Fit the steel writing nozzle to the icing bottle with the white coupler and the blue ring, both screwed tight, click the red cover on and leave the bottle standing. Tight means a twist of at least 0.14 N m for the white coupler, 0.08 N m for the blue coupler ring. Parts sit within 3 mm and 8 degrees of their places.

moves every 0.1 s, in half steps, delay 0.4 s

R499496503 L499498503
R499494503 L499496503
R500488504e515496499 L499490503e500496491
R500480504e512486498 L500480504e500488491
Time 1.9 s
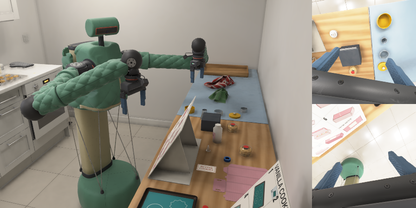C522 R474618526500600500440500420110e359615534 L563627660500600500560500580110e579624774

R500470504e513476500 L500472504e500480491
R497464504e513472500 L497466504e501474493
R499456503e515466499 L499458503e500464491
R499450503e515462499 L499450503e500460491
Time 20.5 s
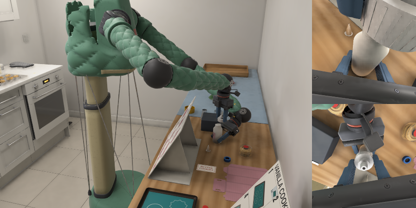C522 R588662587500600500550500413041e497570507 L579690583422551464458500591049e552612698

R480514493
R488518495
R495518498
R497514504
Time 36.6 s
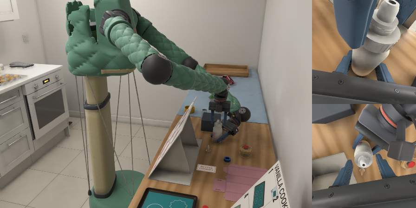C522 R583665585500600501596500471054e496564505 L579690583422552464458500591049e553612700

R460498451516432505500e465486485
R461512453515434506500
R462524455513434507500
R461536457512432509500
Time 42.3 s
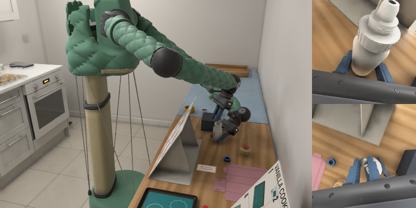C522 R577657579463592489470500596018e507559509 L579690583422552464458500591049e553612700

R497498504
hold
hold
hold
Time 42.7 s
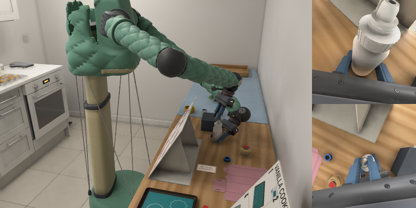C522 R579657583463592488468500595018e511560512 L579690583423552464458500591049e553612700

R503500505
R508504507
R509512509e523510517
R506518506e523510517
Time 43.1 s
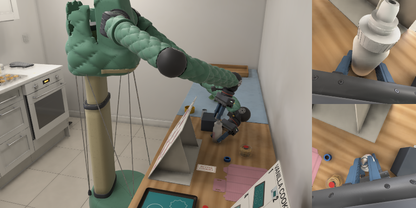C522 R579657583463592488468500595018e511560512 L579690583423552464458500591049e553612700

R503518505
R499516503
R496512502
R496504502
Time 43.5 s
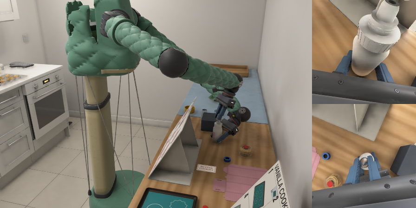C522 R581659584463592488468500595018e512561513 L579690583423552464458500591049e553612700

R496500502
hold
hold
R496498502500500500516
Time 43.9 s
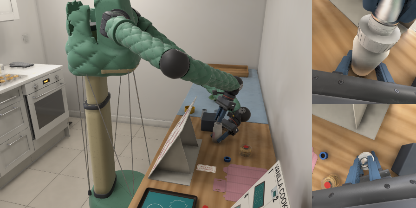C522 R582663584463592488468500595018e514562514 L579690583423552464458500591049e553612700

hold
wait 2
R499490503
R499478503
R500454500501492497500
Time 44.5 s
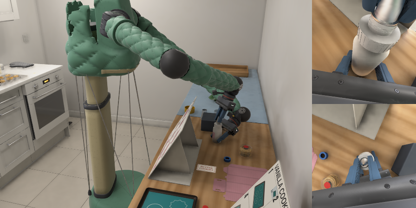C522 R581663584463592488468500595028e514562514 L579690583423552464458500591049e553612700

R499430494503476494500
R502430470505462488520
R503456435507452487500
R506488410510446485500
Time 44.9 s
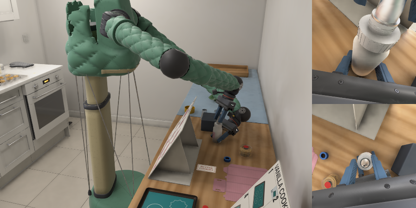C522 R582660584463592488467500594034e513561513 L579690583422552464458500591049e553612700

R505514404511446487500e442490468
R506530406513446486500e444492471
R507536412514444488500
R505544413515444490500
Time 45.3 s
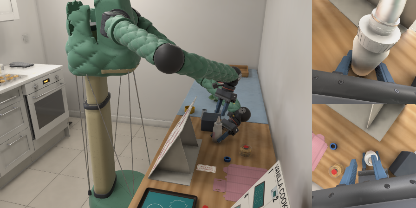C522 R583650575475595483441499581044e502554506 L579690583423552464458500591049e553612700

R505550420515444490500
R502560428516446491500
R501568443517446493500
R500572457514452497500
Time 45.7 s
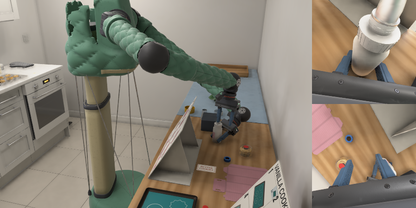C522 R584655557489598485417499555054e492553501 L579690583423552464458500591049e553612700

R500564475511466499500e519522510
R501552488506480499500
R499534498
R496516502
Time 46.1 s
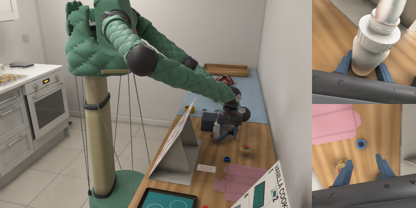C522 R585671540499600496401500514054e483556498 L579690583423552464458500591049e553612700

hold
R496496502
hold
hold
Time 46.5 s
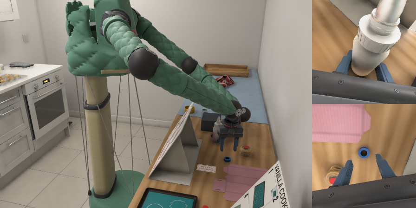C522 R586681537499600500400499501054e484558499 L579690583422552464458500591049e553612700

R499506503
R499518503
R497530504
R497538504
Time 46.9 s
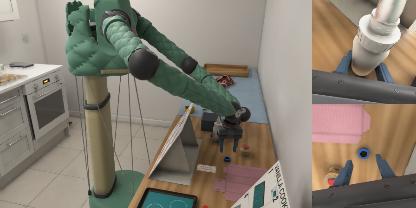C522 R586682537500600500400500502054e484559499 L579690583423552464458500591049e553612700

R497538504
R499532503
R498522501
R497510504
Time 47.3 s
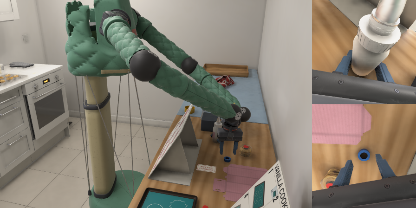C522 R586687537499600500400499502054e487561500 L579690583423552464458500591049e553612700

R497502504
hold
hold
R498496501500500500472
